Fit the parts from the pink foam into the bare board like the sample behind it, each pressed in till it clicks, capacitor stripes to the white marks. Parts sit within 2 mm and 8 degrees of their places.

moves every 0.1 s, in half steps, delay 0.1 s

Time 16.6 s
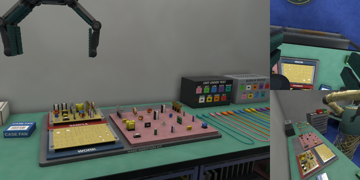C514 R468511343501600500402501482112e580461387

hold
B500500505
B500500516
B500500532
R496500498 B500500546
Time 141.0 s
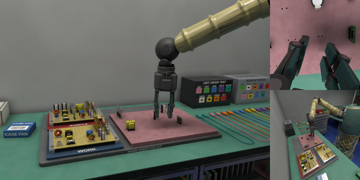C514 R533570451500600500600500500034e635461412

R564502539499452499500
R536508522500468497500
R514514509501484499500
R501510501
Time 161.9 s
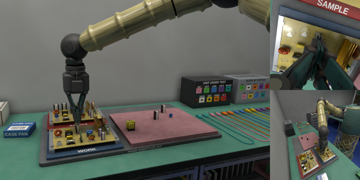C514 R453569429500600500594500535000e563467409

hold
hold
R500524500
R500502500
R500486500
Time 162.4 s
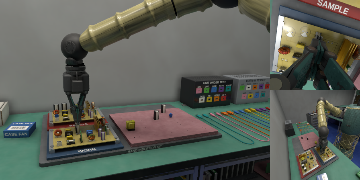C514 R453569429501600500594499535000e563467409

R501472501500502500500
R514476506500514500500
R529490514500528500500
R556500533500544500500
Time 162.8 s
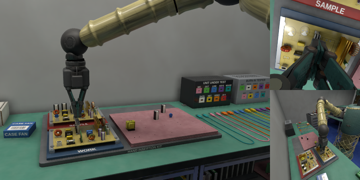C514 R455565430501600500596499528000e566464408

R581500546500556500540
R600498555500562500540
R607498560500564500540
R610500563499564499528e574472501
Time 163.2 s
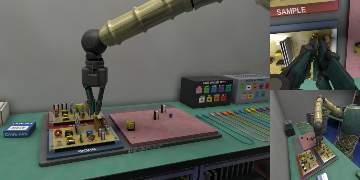C514 R474565441500600500599500486029e582458410

R610500563499562499500e570474497
R610500563500562500500
R610500563501562499500
R608498562500562497500
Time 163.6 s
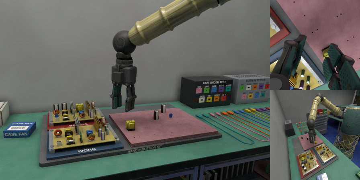C514 R498565455500600500581500441045e598453409

R603500558499562499500
R588508550500560500500
R566516538501554499500
R537524521500534497500
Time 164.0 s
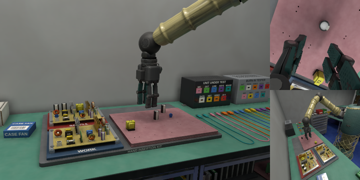C514 R519566467500600500546500411044e608451409

R512524508500516497500
R503516500
hold
hold
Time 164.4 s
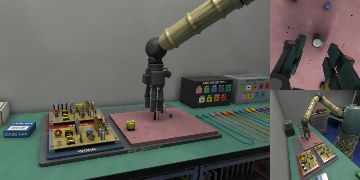C514 R522570469501600500535499406045e607452409

hold
hold
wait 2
R497500500
hold
